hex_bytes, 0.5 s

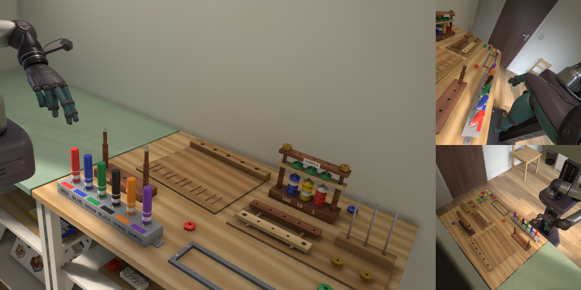R -358 372 884, 22 97 -10, 65 -23 -72, 96, tips 15 -12 123, 23 106 124, 6 106 125, -10 40 66, -21 39 59. Base. Camera 616, 5 42 91, 99 -11 0

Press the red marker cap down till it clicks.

done
